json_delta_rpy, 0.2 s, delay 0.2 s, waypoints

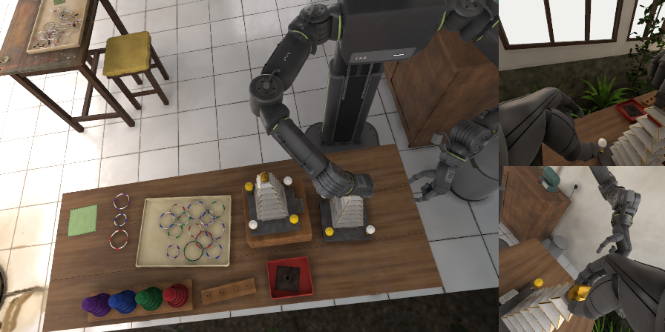R 553 -119 1126, -1 0 -100, -25 97 0, 22, tips 12 22 105, 20 56 105, 6 57 106, -9 34 55, -18 33 50. L 558 44 1114, 2 -64 -77, -100 -3 0, 28, tips 12 -11 104, 12 -67 105, 5 -36 62, -8 -34 55, -18 -33 50. Base. Camera 892 -303 2073, -41 -13 -90, -1 99 -14

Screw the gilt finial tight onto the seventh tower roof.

{"right": {"position": {"x": 0.0, "y": -0.1, "z": 0.6}, "rotation": {"roll": 0.2, "pitch": -0.4, "yaw": 15.5}, "grip": 0.04, "thumb": {"thumb_x": 1.3, "thumb_y": 14.6, "thumb_z": -4.3}, "index": {"index_x": -1.0, "index_y": -5.7, "index_z": -2.2}, "middle": {"middle_x": -1.0, "middle_y": -6.2, "middle_z": -2.8}, "ring": {"ring_x": 0.0, "ring_y": 0.0, "ring_z": -3.0}, "little": {"little_x": 1.0, "little_y": 0.0, "little_z": -2.2}}, "left": {"position": {"x": -0.5, "y": -0.3, "z": 0.1}, "rotation": {"roll": -0.1, "pitch": 0.0, "yaw": 0.1}, "grip": 0.36, "thumb": {"thumb_x": 0.1, "thumb_y": 0.0, "thumb_z": 0.0}, "index": {"index_x": 0.0, "index_y": -0.6, "index_z": 0.0}, "middle": {"middle_x": 0.0, "middle_y": -0.8, "middle_z": -0.7}, "ring": {"ring_x": 0.0, "ring_y": 0.0, "ring_z": -0.5}, "little": {"little_x": 0.2, "little_y": 0.5, "little_z": -0.2}}, "base": {"forward": -0.3, "left": 0.5, "turn_left": 0.0}}
